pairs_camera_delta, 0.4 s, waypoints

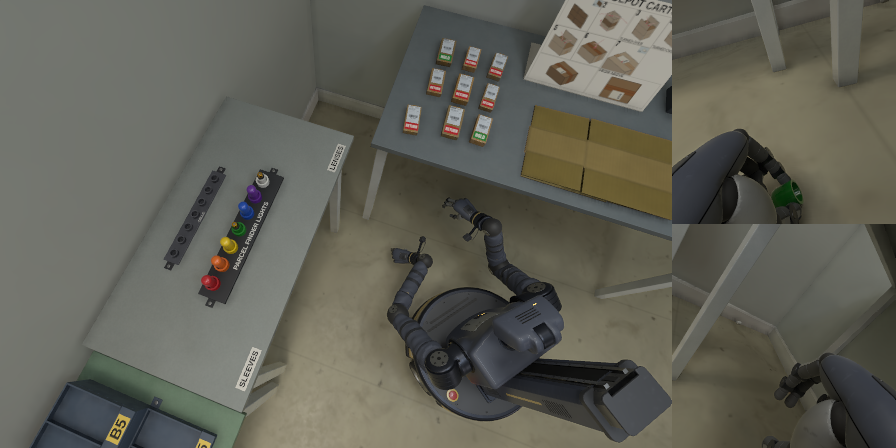R 508 -60 1521, -22 3 97, -55 -83 -10, 37, tips 15 21 124, 23 73 125, 7 73 125, -9 40 66, -21 39 59. L 329 142 1812, 3 -4 100, 99 12 -2, 9, tips 14 -31 124, 15 -64 125, 6 -45 63, -10 -43 57, -22 -42 51. Base. Camera 1777, 0 -34 -94

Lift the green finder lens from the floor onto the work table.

R: position x=+0 y=+0 z=+0 grip=-1 thumb thumb_x=-1 thumb_y=+0 thumb_z=+0 index index_x=+0 index_y=+0 index_z=+0 middle middle_x=+0 middle_y=+0 middle_z=+0 ring ring_x=+0 ring_y=+0 ring_z=+0 little little_x=+1 little_y=+0 little_z=+0 | L: position x=+0 y=+0 z=+3 rotation rx=-11.0 ry=-1.8 rz=+0.6 grip=-9 thumb thumb_x=+5 thumb_y=-38 thumb_z=-19 index index_x=+8 index_y=+39 index_z=-21 middle middle_x=+0 middle_y=+0 middle_z=+0 ring ring_x=+0 ring_y=+0 ring_z=+0 little little_x=+0 little_y=+0 little_z=+0 | base forward=+0 left=+0 turn_left=+0.0
